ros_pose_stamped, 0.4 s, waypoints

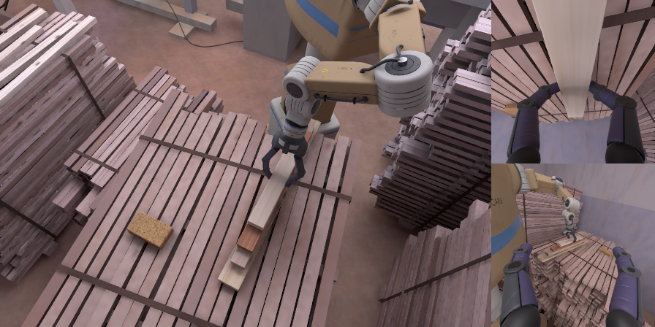R 270 -73 1342, 8 99 -7, 98 -7 18, 126, tips 0 -74 146, 0 74 147. L 348 470 1091, 30 31 -90, -71 71 0, 38, tips 0 30 146, 0 -25 146. Camera 568 850 1874, -16 -49 -85, -95 31 0
right_pose: {position: {x: 0.2702, y: -0.0730, z: 1.3421}, orientation: {x: -0.491, y: -0.543, z: -0.541, w: 0.415}}
right_gripper: {position: 0.1261}
right_thumb: {thumb_x: 0.0000, thumb_y: -0.0744, thumb_z: 0.1461}
right_index: {index_x: 0.0000, index_y: 0.0736, index_z: 0.1467}
left_pose: {position: {x: 0.3482, y: 0.4699, z: 1.0913}, orientation: {x: -0.373, y: 0.901, z: 0.087, w: 0.205}}
left_gripper: {position: 0.0380}
left_thumb: {thumb_x: 0.0000, thumb_y: 0.0296, thumb_z: 0.1456}
left_index: {index_x: 0.0000, index_y: -0.0250, index_z: 0.1461}

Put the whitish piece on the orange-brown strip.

right_pose: {position: {x: 0.2700, y: -0.0729, z: 1.3422}, orientation: {x: -0.490, y: -0.543, z: -0.541, w: 0.415}}
left_pose: {position: {x: 0.3482, y: 0.4698, z: 1.0848}, orientation: {x: -0.373, y: 0.901, z: 0.086, w: 0.205}}
left_gripper: {position: 0.0234}
left_thumb: {thumb_x: 0.0000, thumb_y: 0.0086, thumb_z: 0.1395}
left_index: {index_x: 0.0000, index_y: 0.0070, index_z: 0.1330}
